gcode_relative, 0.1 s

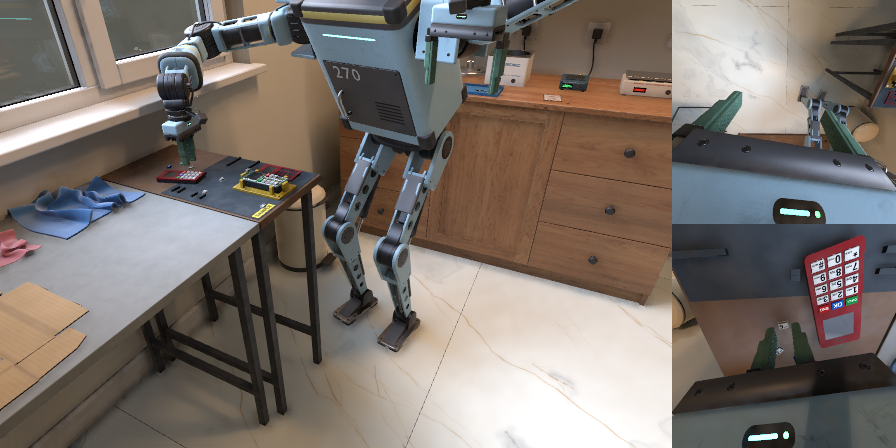R 482 -350 791, 1 0 -100, 92 39 1, 22. L 365 415 1093, 0 0 -100, 0 -100 0, 110. Base. Camera 1106 766 1288, -64 -56 -52, -65 76 -3

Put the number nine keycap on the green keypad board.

T1 G91 G1 X0.0 Y0.5 Z-2.2
